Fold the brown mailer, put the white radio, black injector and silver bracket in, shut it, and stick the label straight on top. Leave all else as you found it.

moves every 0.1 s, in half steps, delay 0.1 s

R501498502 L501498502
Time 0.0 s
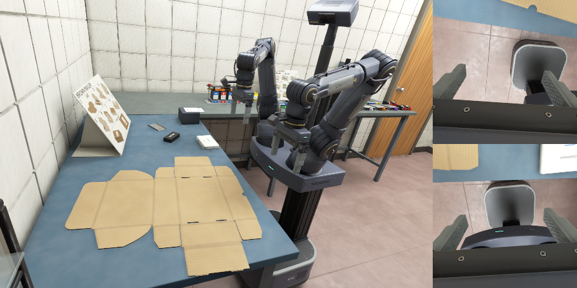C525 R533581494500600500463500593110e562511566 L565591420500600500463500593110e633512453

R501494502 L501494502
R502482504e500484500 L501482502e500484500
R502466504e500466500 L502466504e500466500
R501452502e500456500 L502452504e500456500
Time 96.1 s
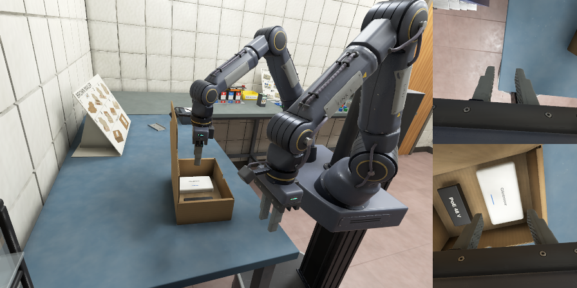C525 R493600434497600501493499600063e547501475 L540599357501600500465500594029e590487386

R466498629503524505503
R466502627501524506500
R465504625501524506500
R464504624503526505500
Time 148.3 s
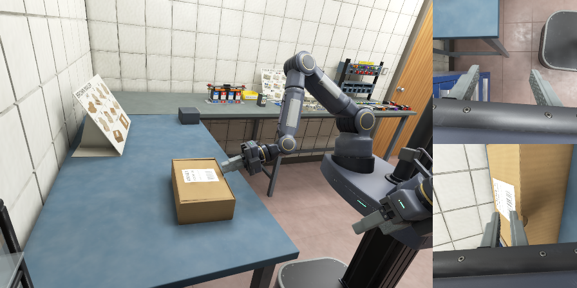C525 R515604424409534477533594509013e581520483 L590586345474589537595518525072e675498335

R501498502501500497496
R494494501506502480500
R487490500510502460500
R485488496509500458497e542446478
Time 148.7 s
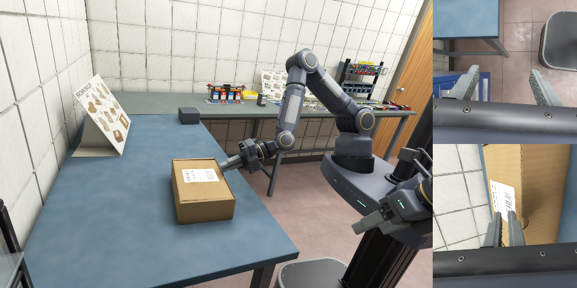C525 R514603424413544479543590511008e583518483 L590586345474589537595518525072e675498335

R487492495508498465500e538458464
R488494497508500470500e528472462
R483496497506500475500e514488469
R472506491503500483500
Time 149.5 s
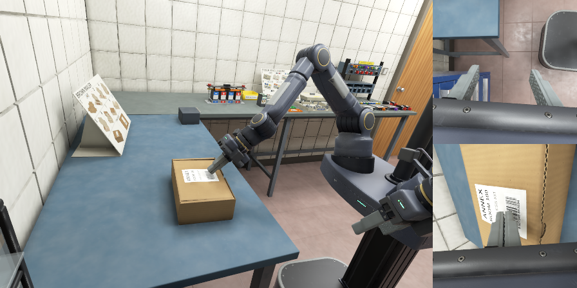C525 R504608422432571483569571517000e587514472 L590586345474589537595518525072e675498335

R476482496
R458488491
R455502490
R473514495
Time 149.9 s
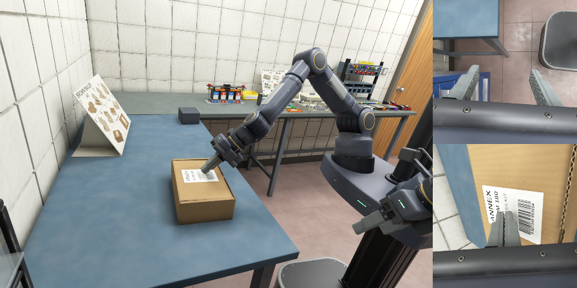C525 R498606420432571483569571517001e585516472 L590586345474589537595518525072e675498335

R488512499
R488492497
R473482495
R458488491
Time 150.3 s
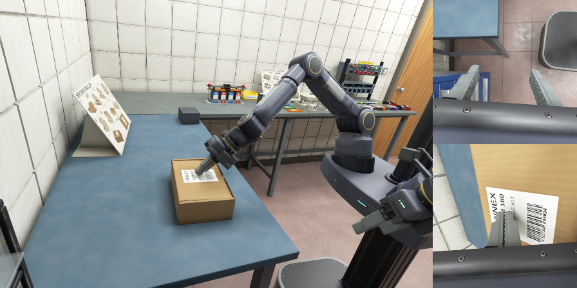C525 R492606419431571483569571517001e582521472 L590586345474589537595518525072e675498335

R456500492
R473512495
R493514499
R503508501
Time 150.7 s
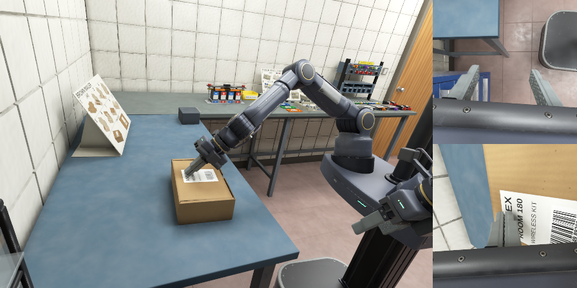C525 R486607417431571483569571517000e578527472 L590586345474589537595518525072e675498335

hold
hold
R514470507
R524438517500500500520
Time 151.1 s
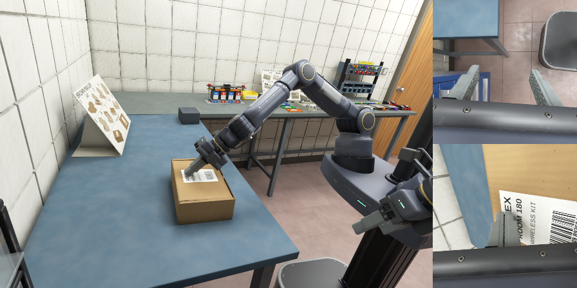C525 R486607417431571483568571517000e578527471 L590586345474589537595518525072e675498335

R526420541
R526428568499500498540
R523438589499500498540
R520444597500500500540e541454571
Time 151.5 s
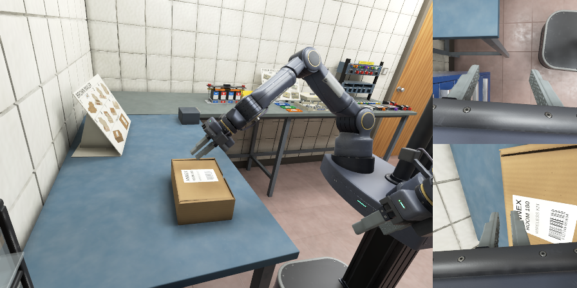C525 R491592427431571483569571517023e584516481 L590586345474589537595518525072e675498335

R521444599500500500540
R519446595
R512466563
hold
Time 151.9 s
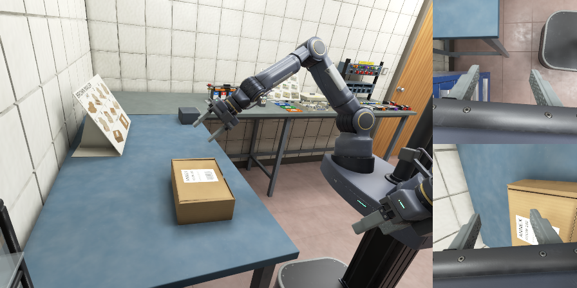C525 R495581448431571483568571517070e595507498 L590586345474589537595518525072e675498335

R502500499
hold
hold
hold
R504498503
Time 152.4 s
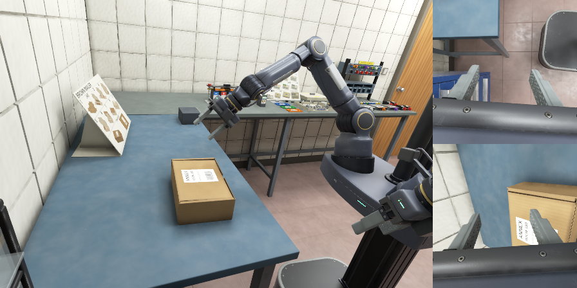C525 R495581448431571483569571517070e595507498 L590586345474589537595518525072e675498335

hold
hold
hold
hold
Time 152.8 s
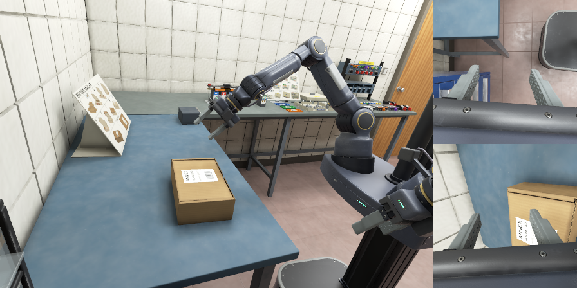C525 R495581448431571483569571517070e595507498 L590586345474589537595518525072e675498335

hold
hold
hold
hold
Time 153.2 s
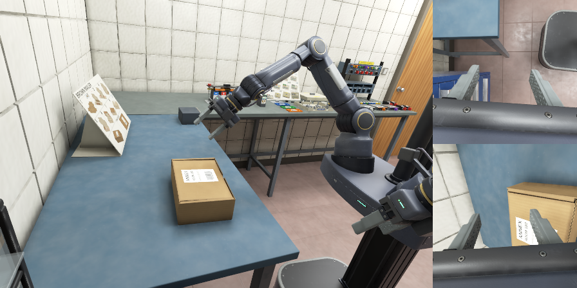C525 R495581448431571483569571517070e595507498 L590586345474589537595518525072e675498335

done
